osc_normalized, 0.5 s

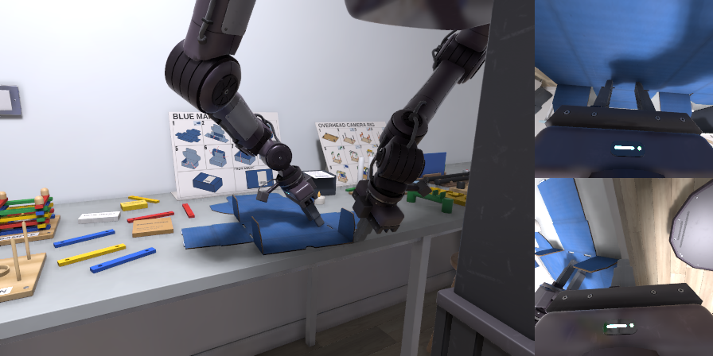R 270 -45 28, 50 0 -87, -87 0 -50, 0. L 428 -10 18, 0 -54 -84, 100 -1 0, 40. Base. Camera -315 376 302, 93 -31 -21, -32 -95 1

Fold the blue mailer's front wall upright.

[0.071, 0.003, 0.002, 0.000, 0.000, 0.000, 1.00, 0.000, 0.003, -0.073, 0.000, 0.000, 0.000, 0.27, 0.000, 0.000, 0.000]
